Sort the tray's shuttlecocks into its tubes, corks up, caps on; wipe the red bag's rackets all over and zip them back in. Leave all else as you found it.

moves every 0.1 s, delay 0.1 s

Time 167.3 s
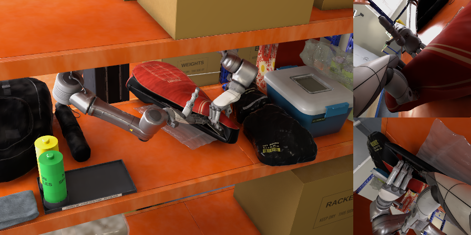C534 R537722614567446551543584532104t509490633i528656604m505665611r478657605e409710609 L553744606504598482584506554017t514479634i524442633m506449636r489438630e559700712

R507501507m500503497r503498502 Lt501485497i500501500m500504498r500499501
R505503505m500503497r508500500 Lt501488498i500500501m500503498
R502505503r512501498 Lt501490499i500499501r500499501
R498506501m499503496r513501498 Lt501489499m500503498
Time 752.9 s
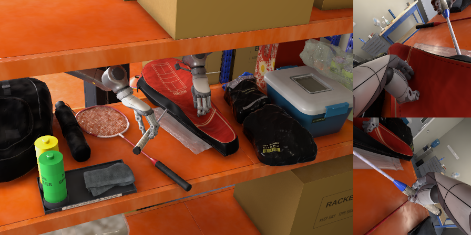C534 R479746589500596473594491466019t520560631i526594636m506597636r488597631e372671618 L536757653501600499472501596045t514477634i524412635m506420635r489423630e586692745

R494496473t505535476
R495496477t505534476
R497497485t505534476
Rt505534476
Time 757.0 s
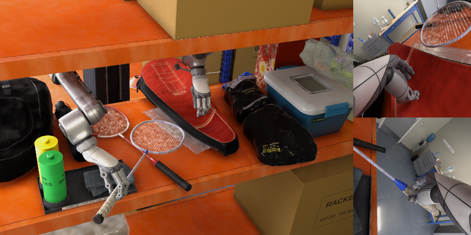C534 R459742506501596472594490469019t520560631i525594636m506596636r488596631e404681607 L535757653501600500472500596044t514476634i525412635m506419635r489423630e586693745

R500498552506490497500t503535476 Lt496525500i500484500m500478500r500480501
R503499557507488497500t503535476 Lt496523498i500488499m500482499r500475499
R505500556508486497500t503535476 Lt497518497i500492499m500488499r500475498
R512501550507484497500t503535476 L502498500t498514497m501491499r499476497
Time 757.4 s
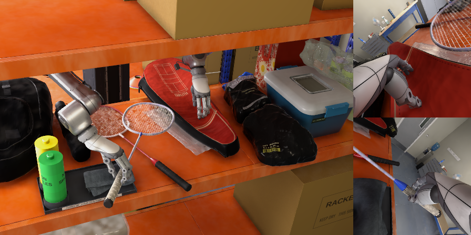C534 R460741526507597478597488481019t520560631i525594636m506596636r488596631e387675611 L535757653501600500472500596086t511498635i524395636m506396635r489406632e586693745

R519503541505482498500t503535476 L502488501t499510498i501498499r499483497
R526506533503480499500t503535476e516508494 L501480501t499505499i501499500
R528507528502480500500t503535476 L501477501t501490502i500504501m500504501r499508501
R528508523501481500500t503535476 L501476501t501478503i499510502m500508501r500514502e500481500
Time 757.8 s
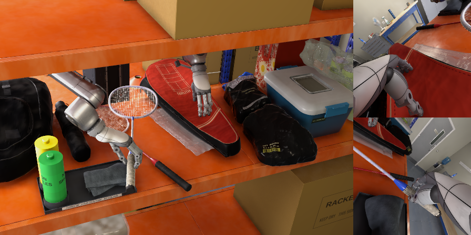C534 R468744543514598487599486505019t520560631i525594636m506596636r488596632e384675612 L535752653500600500472500596104t509511632i525391635m507389634r489383629e587689745

R524512519501483500500t503535476 L500474501t502467502i499516502m500511501r500513502e500479500
R516517514501487500500t503535476 L499474502t501470500i499515502m500510501r500506501e500480501
R509520508501491500500t503535476 L500474502t500484498i500509500m500507500r500506501e499481501
R503522504501494500500t503535476 L500476501t499508499i501504498m500510500r500513500
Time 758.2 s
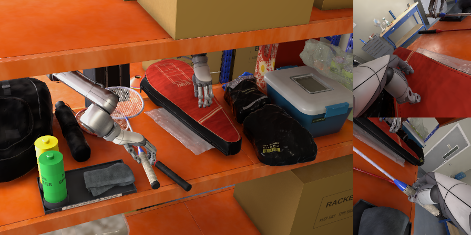C534 R478749550517598491595486529019t520560631i525594636m506596636r488596632e393680609 L536742653500600500472500596062t513481635i524406637m507399635r489397631e587681746

R501520501500496500500t503535476 L500477501t497516500i501497498m500505500r500508500
R500513501500497501500t502535476 L499485501t497518500i501493499m500499500r500500499
Rt502535476 L499493502t498513500i500490500m500492500r500492500
Rt502535476 L500498502t498512499i500490500m500490500r500489500
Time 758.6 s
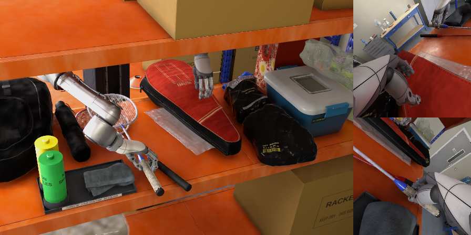C534 R479758550517598493592487536019t520560631i525594636m506596636r488596631e397687608 L535733653500600500472500596068t512490635i525406636m507406636r489406631e586675746

R500498502t502535476 Lt499509500i500492500m500491500r500491500
Rt502535476 Lr500495500
Rt502535476 Lt500502500
R500500502t502535476
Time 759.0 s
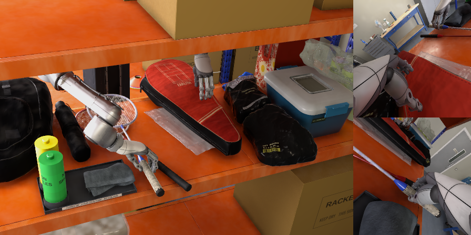C534 R479758550517598493592487536019t520560631i525594636m506596636r488596632e397687608 L535733653500600500472500596092t510503634i525395636m507395636r489394631e586674746

R500503502501500499500t502535476
R501506502t502535476
R501507501501500498500t502535476i499475497
R500507501502500498500t502535476
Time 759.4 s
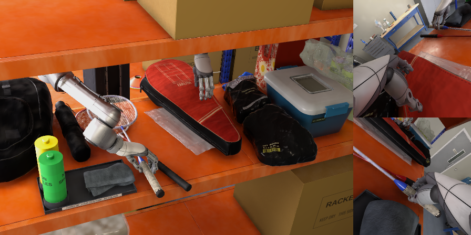C534 R479760550518598493592486536019t520560631i525594636m506596636r488596631e398688608 L535733653500600500472500596092t510503634i525395636m507394636r489394631e586674746

R500507501t502535476
R500505502501500499500t502535476r501494500
Rt502535476
R500499502t502535476
